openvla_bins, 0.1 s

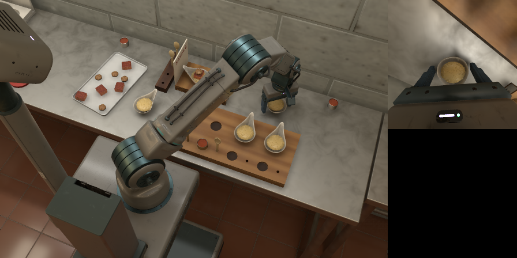R 295 -83 1531, 3 53 85, -96 25 -13, 88. Base. Camera 1279, -1 -53 -85

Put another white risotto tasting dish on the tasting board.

128 128 128 128 128 128 154 128 128 128
